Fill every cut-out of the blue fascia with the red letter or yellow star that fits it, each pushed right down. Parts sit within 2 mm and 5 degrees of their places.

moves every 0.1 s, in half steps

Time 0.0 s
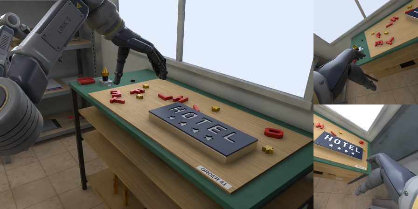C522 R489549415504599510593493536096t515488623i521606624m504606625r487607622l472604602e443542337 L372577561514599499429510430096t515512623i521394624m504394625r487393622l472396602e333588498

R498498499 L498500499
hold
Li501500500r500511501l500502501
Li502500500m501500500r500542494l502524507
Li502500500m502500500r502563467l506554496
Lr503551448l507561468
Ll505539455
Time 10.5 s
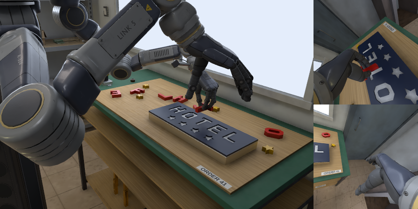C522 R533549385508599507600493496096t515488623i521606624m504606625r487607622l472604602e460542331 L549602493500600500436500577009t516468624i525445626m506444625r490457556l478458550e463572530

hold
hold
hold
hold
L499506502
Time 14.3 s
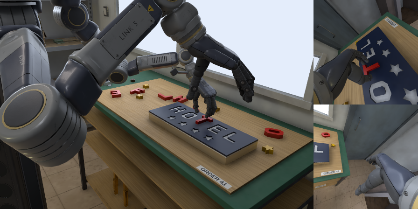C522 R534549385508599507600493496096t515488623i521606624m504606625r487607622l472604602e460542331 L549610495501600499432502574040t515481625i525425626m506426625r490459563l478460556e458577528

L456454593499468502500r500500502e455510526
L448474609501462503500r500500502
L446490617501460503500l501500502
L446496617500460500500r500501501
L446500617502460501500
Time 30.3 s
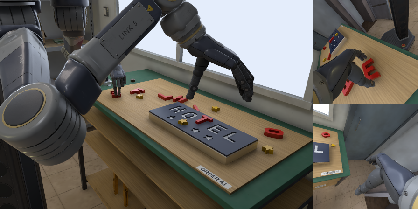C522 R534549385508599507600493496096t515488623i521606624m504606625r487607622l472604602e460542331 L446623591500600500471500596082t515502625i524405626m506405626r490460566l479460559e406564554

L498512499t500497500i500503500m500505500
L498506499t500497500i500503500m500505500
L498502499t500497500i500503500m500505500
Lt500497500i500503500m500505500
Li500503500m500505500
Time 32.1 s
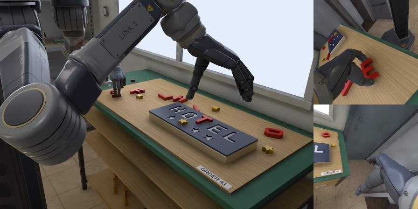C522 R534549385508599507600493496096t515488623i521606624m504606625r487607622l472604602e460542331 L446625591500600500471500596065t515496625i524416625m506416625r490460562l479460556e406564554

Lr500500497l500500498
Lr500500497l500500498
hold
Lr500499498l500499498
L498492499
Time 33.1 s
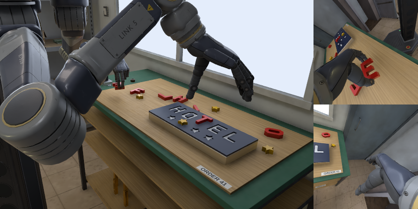C522 R534549385508599507600493496096t515488623i521606624m504606625r487607622l472604602e460542331 L453610587500600500462500592065t515496625i523416625m506416625r490458556l478458552e403564552

L582434433500466500500e509532475
L594454424498460499500e516538470
L599474420498456499500
L596490421498456499500
L595498420498456499500
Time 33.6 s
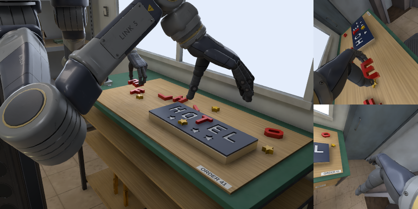C522 R534549385508599507600493496096t515488623i521606624m504606625r487607622l472604602e460542331 L479601567500600500430500571065t514497625i524417626m507417625r490457556l478458551e408574544

L594500417500456500500
L595500416500456500500e541540450
L592498416499456497500e543536449
L589498414499458497500
L587500413500458500500
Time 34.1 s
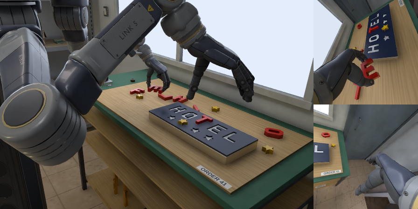C522 R534549385508599507600493496096t515488623i521606624m504606625r487607622l472604602e460542331 L505601544500600500407500538065t514497625i524417626m507417625r490457556l478458551e418584532

L587500410500456500500t502481500i499509499m499508499
L585500409500456500500
L582498407501456498500
L581500404501458498500
L581500404501458498500
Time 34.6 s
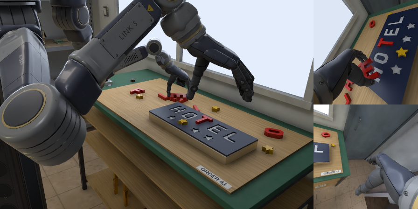C522 R534549385508599507600493496096t515488623i521606624m504606625r487607622l472604602e460542331 L529601519499600500400499498065t515497625i524417625m506417625r490457556l478458551e432585528

L579500403500456500500e594476504
L578500402500456500500e606468496
L578500402501456498500e615464478
L575498403499456497500e615458459
L569498404498458499500e610454444
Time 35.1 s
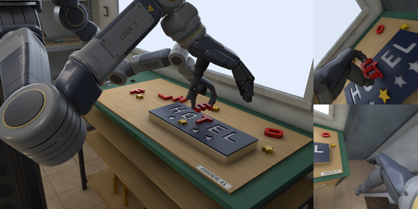C522 R534549385508599507600493496096t515488623i521606624m504606625r487607622l472604602e460542331 L551602493499600500409500459065t515497625i524417625m506417625r490457556l478458551e461577524

L560498415500464500500e594454436
L549498429501472498500e572458437
L533504450499480497500
L518516471498486499500
L507536488
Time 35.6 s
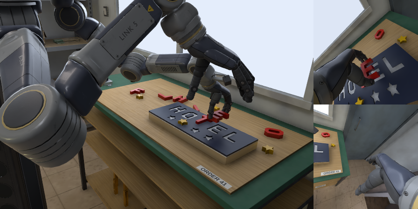C522 R534549384508599507600493496096t515488623i521606624m504606625r487607622l472604602e460542331 L562604478499600500420500440065t515497625i524417625m506417625r490457556l478458551e478568510

L499554497
L497550501
L499532502
L497514501
L497504501
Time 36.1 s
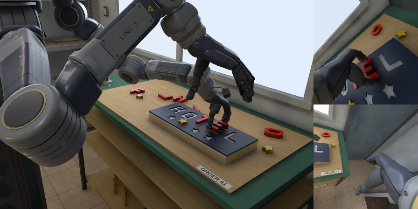C522 R534549385508599507600493496096t515488623i521606624m504606625r487607622l472604602e460542331 L562614478500600500420500440065t515497625i524417625m506417625r490457556l478458551e476570508

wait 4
L498498503t500482500
L497496505
hold
hold
hold
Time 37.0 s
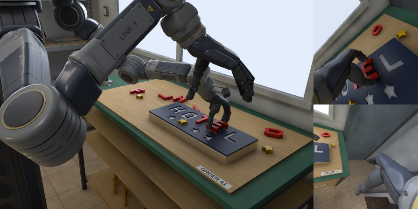C522 R534549385508599507600493496096t515488623i521606624m504606625r487607622l472604602e460542331 L562614478500600500420500440065t515497625i524417625m506417625r490457556l478458551e476570508

L499502502502498501500
L500506500502496501500
L500506500
L499506502
hold
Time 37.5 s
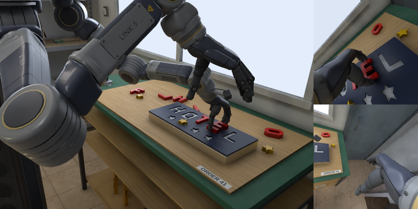C522 R534549384508599507600493496096t515488623i521606624m504606625r487607622l472604602e460542331 L562615478499600501421500439065t514497625i524417625m506417625r490457556l478458551e476570507

hold
hold
L497504501
L497508501
hold
hold
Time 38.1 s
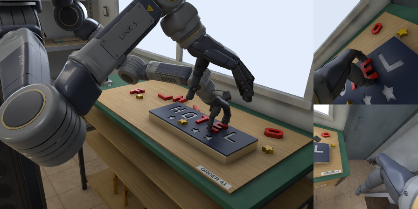C522 R534549384508599507600493496096t515488623i521606624m504606625r487607622l472604602e460542331 L562616478499600501421500439065t514497625i524417625m506417625r490457556l478458551e476570507

Lt501491500i500504500m500504499
L497500501t500501500i500501500m500501500
Lt500502500i500499500m500499500
L497498501t500502500i500497500m500497500
L497496501t500503500i500496500m500496500
L497492501t500504500i500491500m500491500r500501502l500501501
L499486502t500502500i500492500r500504504l501502505
L498482503t501499500r500501505l500501503
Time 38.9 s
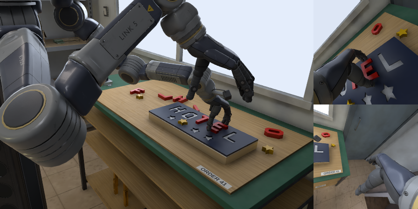C522 R534549384508599507600493496096t515488623i521606624m504606625r487607622l472604602e460542331 L562616478499600501421500439078t514503625i524409625m506409625r490458557l478458551e476570507

L496478510500502500500t501497500r500501503l501502505
L494474517500508500500r500499505l500500503
L486462541500518500500e484504544
L478452569500528500500l500500502e469510565
L472462594500538500500r500500502e446520575
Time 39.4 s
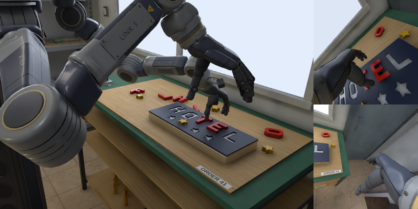C522 R534549384508599507600493496096t515488623i521606624m504606625r487607622l472604602e460542331 L560606486499600501414500450078t515500625i524406625m506406625r490459564l478460558e472571516

L467482609500544500500t500501500e430526574
L467494616498548499500r500501501l500500501e424522568
L467498616498550499500r500501501
L466498618500550500500l501501501
L466498618500550500500
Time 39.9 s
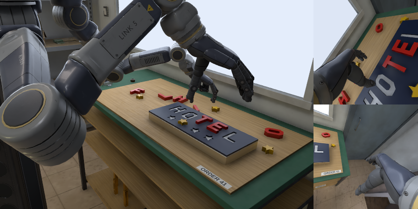C522 R534549385508599507600493496096t515488623i521606624m504606625r487607622l472604602e460542331 L551604517500600500400500492079t515501625i524406625m506406625r490460566l478460559e452576534

L466498618500550500500
L466500618500550500500
L465500617500550500500
L466498615500550500500e497458550
L468498612502548501500e510450549
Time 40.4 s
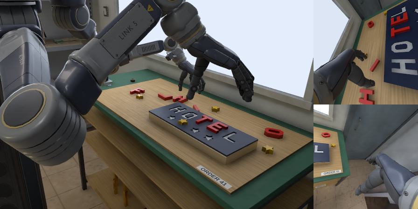C522 R534549385508599507600493496096t515488623i521606624m504606625r487607622l472604602e460542331 L542604549500600500407500537079t515501625i524406625m506406625r490460566l479461560e445570546

L469502606500546500500e521446542
L474518590501540498500
L478536573501534498500
L484554549500524500500
L489562529500514500500
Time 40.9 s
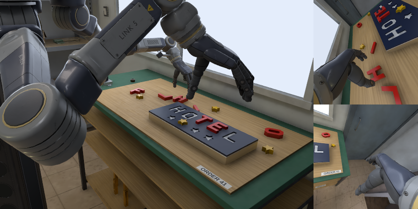C522 R534549385508599507600493496096t515488623i521606624m504606625r487607622l472604602e460542331 L535611572500600499425501566079t515501625i524406625m506406625r490460566l479461560e452559553

L493550512
L496528502
L497512501503500499500
hold
hold
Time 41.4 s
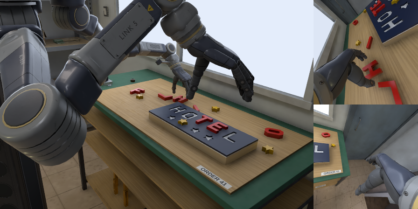C522 R534549385508599507600493496096t515488623i521606624m504606625r487607622l472604602e460542331 L535619574500600500427500568079t515501625i524406625m506406625r490460566l479461560e455558552

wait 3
L499498494
hold
hold
L497498498
hold
Lt500496500i500504500m500504500
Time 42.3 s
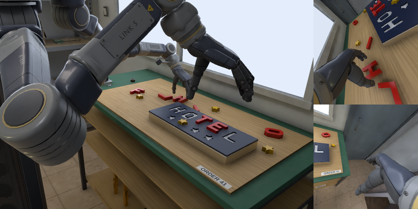C522 R534549385508599507600493496096t515488623i521606624m504606625r487607622l472604602e460542331 L535619573500600500427500568079t515501625i524406625m506406625r490460566l479461560e455559551

L497500498i500505500m500505500
L497502498t500496500i500505500m500505500
L497502501t500496500i500505500m500505500
L498502499t500496500
Lt499500500i500501500m500501500
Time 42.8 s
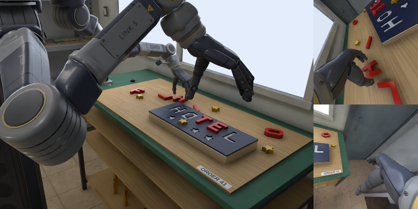C522 R534549385508599507600493496096t515488623i521606624m504606625r487607622l472604602e460542331 L535620573500600500427500568066t515495625i524414625m506414625r490460566l479461560e455559551

L497502498t500495500i500503500m500503500r500500499l500500499
L497504498t500498500i500501500m500501500r499500500l500499500
L497506498499500502500t500495500i500503500m500502500
L498512499t500500499i500499500m500499500r500500501l500500501
L498518499t500501500
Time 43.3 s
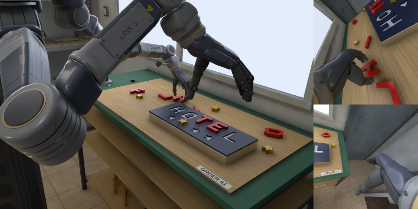C522 R534549385508599507600493496096t515488623i521606624m504606625r487607622l472604602e460542331 L535622573499600500427500568060t515491624i524416625m506415625r490460566l479460560e456558551

L498514499
L497506498t500501500
L497502498
hold
L498498499
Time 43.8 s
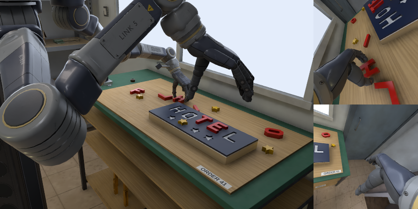C522 R534549385508599507600493496096t515488623i521606624m504606625r487607622l472604602e460542331 L535625573499600500427500568063t515492624i524414625m506414625r490460567l479461560e457558550

hold
hold
Lt500495500i500504500m500504500
Lt500494500i500505500m500505500
Lt500494500i500505500m500505500
Lt500495500i500505500m500505500
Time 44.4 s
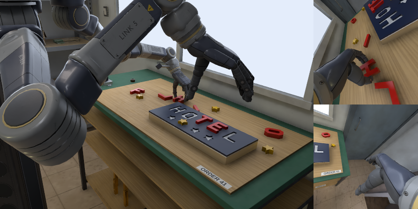C522 R534549385508599507600493496096t515488623i521606624m504606625r487607622l472604602e460542331 L535625573499600500427500568053t515487624i524419625m506419625r490460567l479461560e457558550

Lt500496500i500505500m500505500
Lt500496500i500505500m500505500
Lt500501500i500501500m500501500
Lt500494500i500502500m500502500r500500499l500500499
Lt501486498i499505499m500505498r500500497l500500497
Lt501480497i499508499m500508498l501500497
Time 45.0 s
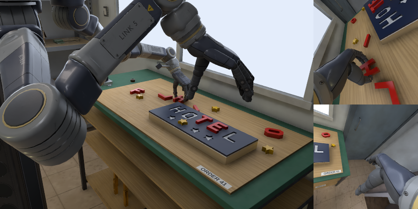C522 R534549385508599507600493496096t515488623i521606624m504606625r487607622l472604602e460542331 L535625573499600500427500568046t515484624i524423625m506423625r490460565l478461558e457558550

Li499509499r500500497
Lt501481497i499511499m500510498r500500497l501499497
Lr500500497
Lr500500497l500500498
Lr500500497l500500498
hold
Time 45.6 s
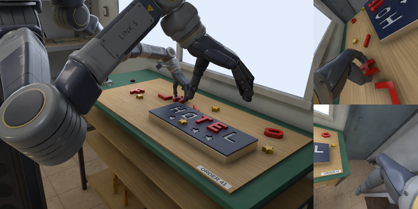C522 R534549385508599507600493496096t515488623i521606624m504606625r487607622l472604602e460542331 L535625573499600500427500568045t515484624i524424626m506424625r490460560l479460554e457558550

L497490498r500499497l500499498
L498478496
L496452488
L491430473501502498500r500499499l500499499e464512513
L486424444501506498500e457520509
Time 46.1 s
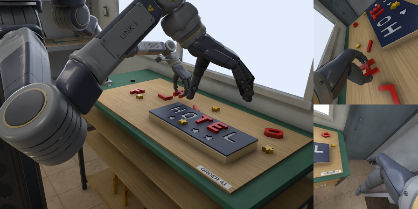C522 R534549385508599507600493496096t515488623i521606624m504606625r487607622l472604602e460542331 L534613569500600501428500569045t515484624i524424626m506424625r490459557l478459552e452560552

L482432416500510500500e460528496
L478454395500512500500r499499499e467536484
L479476383500512500500e471540475
L478492380498512499500e476538471
L478498387498512499500
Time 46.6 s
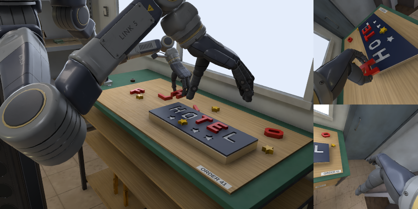C522 R534549385508599507600493496096t515488623i521606624m504606625r487607622l472604602e460542331 L529605539501600501435500576045t515484624i524424626m506424625r490458556l478458551e442570547

L482498404500510500500
L484498424499508502500
L488500448497506501500
L492506467498504499500
L497522486
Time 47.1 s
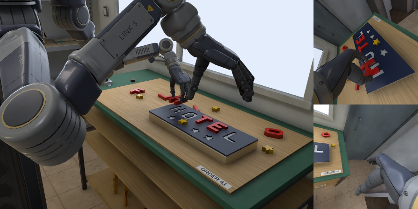C522 R534549385508599507600493496096t515488623i521606624m504606625r487607622l472604602e460542331 L526607524501600500440500580045t515484624i524424626m506424625r490458556l478458551e440576541

L498538496
L497538501
L497526501
L497512501
hold
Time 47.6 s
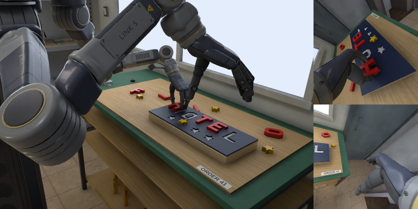C522 R534549385508599507600493496096t515488623i521606624m504606625r487607622l472604602e460542331 L526614524500600500440500580045t515484624i524424626m506424625r490458556l478458551e438578539

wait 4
L499498502
hold
hold
hold
L498500499499500502500
L499500497497500505500
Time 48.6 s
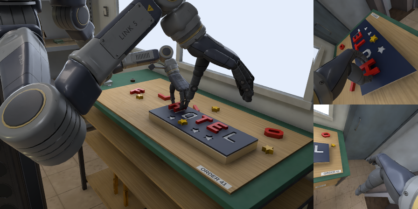C522 R534549385508599507600493496096t515488623i521606624m504606625r487607622l472604602e460542331 L526614524500600500440500580045t515484624i524424626m506424625r490458556l478458551e439578539

L500500500
L500502500
L498504499
L497506498
hold
